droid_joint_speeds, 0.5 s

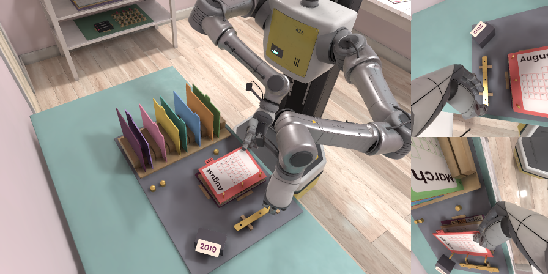R joints 110 11 -90 92 -118 70 84, 566 214 60, 89 41 -21, -12 -24 -96, 0, tips 17 43 133, 18 57 135, 7 48 68, -11 47 60. L joints 65 69 -46 92 86 -104 61, 634 402 94, -51 -23 -83, -75 -36 56, 32, tips 15 -27 134, 25 -75 135, 7 -75 135, -11 -44 71. Torso joints 521. Base. Camera 1092 633 853, -43 -51 -75, -77 64 1

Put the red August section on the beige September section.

[0.00, 0.00, 0.00, 0.02, 0.00, 0.01, 0.02, 1.00, -0.001, -0.009, 0.002, -0.001, 0.007, -0.001, 0.000, 0.000, 0.000, 0.000, 0.000, 0.000, 0.00, 0.00, 0.00, 0.00, 0.00, 0.00, 0.00, 0.69, 0.000, 0.000, 0.000, 0.000, 0.000, 0.000, 0.000, 0.000, 0.000, 0.000, 0.000, 0.000, 0.000, 0.000, 0.000, 0.000]
